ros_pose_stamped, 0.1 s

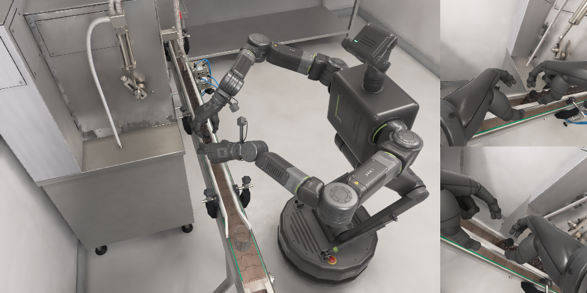R 598 -145 993, 0 0 -100, 100 0 0, 38, tips 14 20 125, 24 74 125, 6 74 125, -9 41 66, -21 39 60. L 595 -72 993, 0 -81 -59, -100 0 0, 66, tips 15 -6 124, 24 -87 125, 7 -87 125, -9 -40 66, -22 -39 59. Camera 757 784 1884, -15 -68 -72, -97 26 -4
right_pose: {position: {x: 0.5980, y: -0.1445, z: 0.9927}, orientation: {x: 0.707, y: 0.707, z: 0.001, w: 0.000}}
right_gripper: {position: 0.0383}
right_thumb: {thumb_x: 0.0145, thumb_y: 0.0204, thumb_z: 0.1247}
right_index: {index_x: 0.0240, index_y: 0.0737, index_z: 0.1255}
right_middle: {middle_x: 0.0060, middle_y: 0.0737, middle_z: 0.1251}
right_ring: {ring_x: -0.0095, ring_y: 0.0406, ring_z: 0.0659}
right_little: {little_x: -0.0214, little_y: 0.0390, little_z: 0.0595}
left_pose: {position: {x: 0.5951, y: -0.0717, z: 0.9931}, orientation: {x: 0.630, y: -0.630, z: 0.321, w: 0.321}}
left_gripper: {position: 0.0665}
left_thumb: {thumb_x: 0.0152, thumb_y: -0.0059, thumb_z: 0.1242}
left_index: {index_x: 0.0237, index_y: -0.0875, index_z: 0.1253}
left_middle: {middle_x: 0.0066, middle_y: -0.0874, middle_z: 0.1249}
left_ring: {ring_x: -0.0095, ring_y: -0.0403, ring_z: 0.0659}
left_little: {little_x: -0.0216, little_y: -0.0391, little_z: 0.0593}

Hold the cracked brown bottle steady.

right_pose: {position: {x: 0.5981, y: -0.1441, z: 0.9851}, orientation: {x: 0.707, y: 0.707, z: 0.001, w: 0.001}}
right_gripper: {position: 0.0381}
right_thumb: {thumb_x: 0.0146, thumb_y: 0.0202, thumb_z: 0.1247}
right_index: {index_x: 0.0240, index_y: 0.0737, index_z: 0.1254}
right_middle: {middle_x: 0.0060, middle_y: 0.0737, middle_z: 0.1250}
right_little: {little_x: -0.0210, little_y: 0.0391, little_z: 0.0591}
left_pose: {position: {x: 0.5952, y: -0.0717, z: 0.9930}, orientation: {x: 0.630, y: -0.630, z: 0.321, w: 0.321}}
left_gripper: {position: 0.0669}
left_thumb: {thumb_x: 0.0153, thumb_y: -0.0057, thumb_z: 0.1242}
left_index: {index_x: 0.0237, index_y: -0.0877, index_z: 0.1253}
left_middle: {middle_x: 0.0066, middle_y: -0.0876, middle_z: 0.1249}
left_little: {little_x: -0.0214, little_y: -0.0391, little_z: 0.0591}
